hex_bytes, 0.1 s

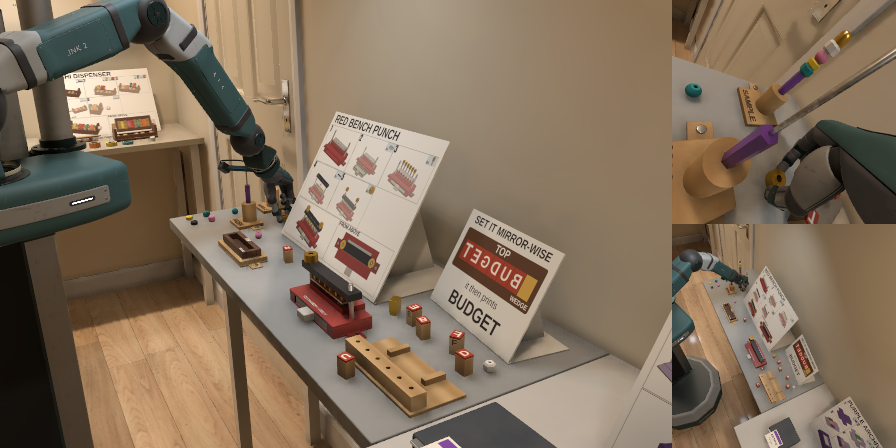R -141 460 1431, 10 99 -5, 45 0 90, 9, tips 15 29 124, 16 64 125, 6 43 71. Base. Camera 474, -1 32 95, 100 3 0

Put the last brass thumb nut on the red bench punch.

800800800800800800FFF8008008008008008008018017ED800800800
